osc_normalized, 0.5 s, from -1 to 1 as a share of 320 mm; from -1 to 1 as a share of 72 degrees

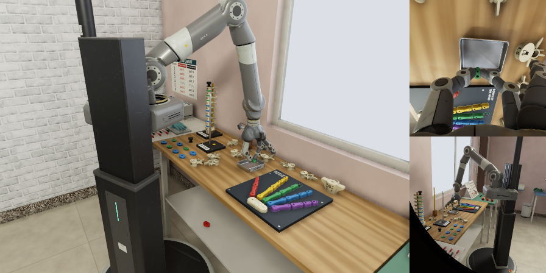R 446 -283 69, 6 -3 -100, 91 -41 7, 8, tips 0 -16 176, 30 113 166, 0 15 178, -30 114 166. Base. Camera -665 -705 644, 78 50 -37, 54 -84 0

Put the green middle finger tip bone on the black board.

[-0.105, -0.412, -0.001, 0.001, -0.004, -0.676, 1.00, 0.000, 0.000, 0.000, 0.000, 0.000, 0.000, 0.000, 0.000, 0.000, 0.000, 0.000, 0.000, 0.000, 0.000, 0.000]
